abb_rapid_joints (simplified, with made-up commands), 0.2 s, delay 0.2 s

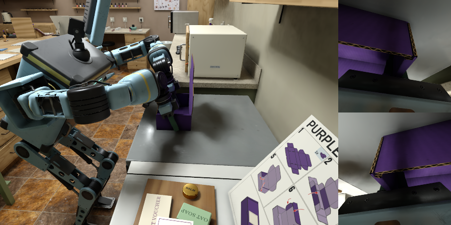R joints 141 27 -102 102 -100 78 -110, 581 -99 18, 40 -3 -92, -11 99 -9, 15. L joints 143 31 -104 109 81 -79 85, 558 122 20, 38 5 -92, -11 99 1, 9. Torso joints 279. Base. Camera 681 -839 491, -15 87 -48, 99 17 0
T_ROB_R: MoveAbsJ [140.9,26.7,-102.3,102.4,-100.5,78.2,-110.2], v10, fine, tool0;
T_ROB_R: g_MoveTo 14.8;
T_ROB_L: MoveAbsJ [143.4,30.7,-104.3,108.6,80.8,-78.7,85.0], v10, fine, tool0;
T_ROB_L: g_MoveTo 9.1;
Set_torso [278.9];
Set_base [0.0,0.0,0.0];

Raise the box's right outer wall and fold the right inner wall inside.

T_ROB_R: MoveAbsJ [140.4,27.7,-103.8,105.5,-108.0,75.7,-105.9], v80, fine, tool0;
T_ROB_R: g_MoveTo 14.1;
T_ROB_L: MoveAbsJ [142.5,30.5,-105.2,108.3,80.2,-78.5,84.8], v40, fine, tool0;
T_ROB_L: g_MoveTo 7.3;
Set_base [0.0,0.1,0.0];
